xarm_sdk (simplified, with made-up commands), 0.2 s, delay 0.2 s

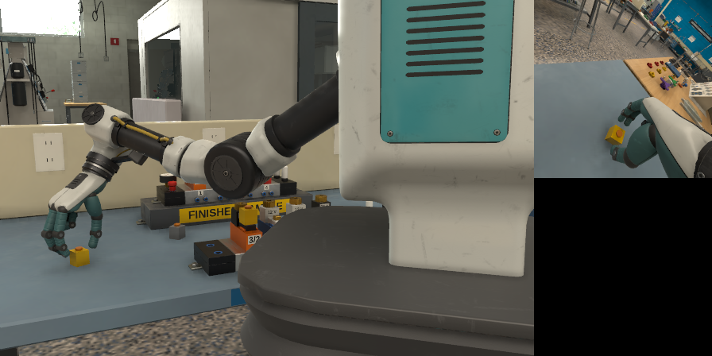R 611 -261 37, 0 0 -100, 42 91 0, 43, tips 15 18 124, 24 76 125, 7 76 125, -10 40 66, -21 39 60. Base. Camera 17 493 323, 28 -95 -17, -96 -28 0
arm.set_servo_cartesian([610.5, -261.1, 37.2, 179.9, -0.3, 155.1])
arm.set_gripper_position(385)
arm.move_thumb(14.7, 17.7, 124.0)
arm.move_index(23.9, 76.1, 125.2)
arm.move_middle(6.6, 76.1, 124.8)
arm.move_ring(-9.7, 40.3, 66.0)
arm.move_little(-21.4, 38.9, 59.6)
base.move(0.0, 0.0, 0.0)

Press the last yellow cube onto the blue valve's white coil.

arm.set_servo_cartesian([610.7, -261.3, 24.1, 179.9, -0.2, 155.3])
arm.set_gripper_position(364)
arm.move_thumb(14.8, 20.0, 124.0)
arm.move_index(23.9, 73.6, 125.2)
arm.move_middle(6.6, 74.0, 124.8)
arm.move_ring(-9.7, 40.3, 66.1)
arm.move_little(-21.0, 39.0, 59.1)
base.move(-0.1, 0.1, 0.0)
